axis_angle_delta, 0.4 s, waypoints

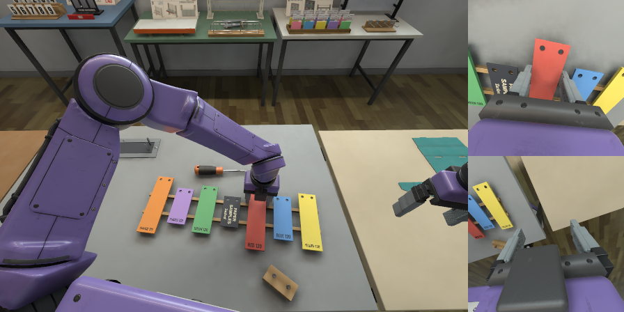R 379 -360 1019, 0 0 -100, 0 -100 0, 94. L 433 -4 844, 0 1 -100, 7 -100 -1, 54. Base. Camera 124 14 1449, 61 12 -79, 19 -98 0

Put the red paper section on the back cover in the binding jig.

right position: 0.0 0.0 0.0
left position: 0.3 0.8 2.9; rotation: 0.01 -0.02 -1.00 1.3; gripper: 4.4
